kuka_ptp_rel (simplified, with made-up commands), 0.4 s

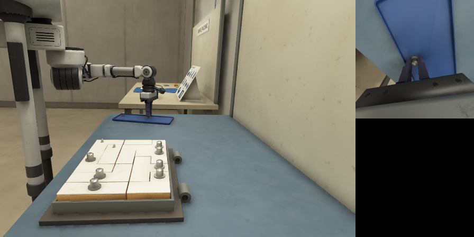R joints -83 90 88 122 89 91 1, 620 148 25, 0 0 -100, -65 -76 0, 16. Torso joints 607. Base. Camera 243 -1010 316, 42 87 -25, 91 -42 3

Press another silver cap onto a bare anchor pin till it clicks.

PTP_REL {A1 0.01, A2 0.83, A3 -1.35, A4 -0.05, A5 -1.40, A6 0.69, A7 -0.01}
GRIP(0.0)
